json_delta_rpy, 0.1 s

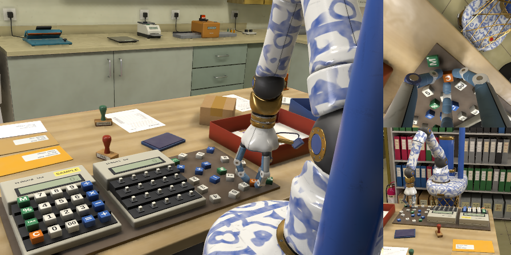R 408 -145 27, 0 0 -100, -27 96 0, 23, tips 0 -19 147, 17 10 147, -17 10 147. Base. Camera -241 437 487, 80 -48 -36, -49 -87 6

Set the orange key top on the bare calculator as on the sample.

{"arm": {"grip": 0.05, "thumb": {"thumb_x": 0.0, "thumb_y": 2.9, "thumb_z": -0.9}, "index": {"index_x": -3.8, "index_y": -2.5, "index_z": -1.9}, "middle": {"middle_x": 4.4, "middle_y": -2.2, "middle_z": -1.9}}}
